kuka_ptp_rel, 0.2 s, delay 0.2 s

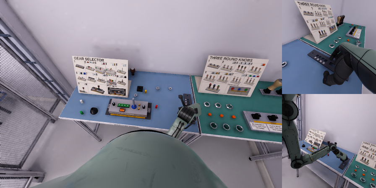R joints 33 0 118 -6 -73 53, 536 -270 916, 48 16 -86, 26 -97 -3, 29, tips 20 22 137, 21 89 137, 8 52 87, -14 49 77. Torso joints 677. Base. Camera 102 8 1647, 58 6 -81, 11 -99 0

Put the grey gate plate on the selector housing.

PTP_REL {A1 0.14, A2 0.04, A3 -3.35, A4 -2.07, A5 3.09, A6 3.85}
GRIP(35.4)
